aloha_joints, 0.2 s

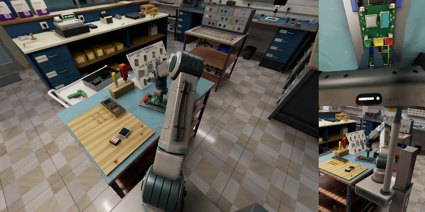R joints 62 47 28 87 -26 52 -47, 480 -399 62, 0 0 -100, 38 -92 0, 9. Torso joints 549. Base. Camera -18 94 704, 51 -49 -70, -69 -72 0
[1.081, 0.824, 0.494, 1.525, -0.461, 0.907, -0.829, 0.08, 0.549, 0.000, 0.000, 0.000]

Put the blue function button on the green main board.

[1.080, 0.829, 0.494, 1.520, -0.460, 0.912, -0.830, 0.07, 0.549, 0.000, 0.000, 0.000]
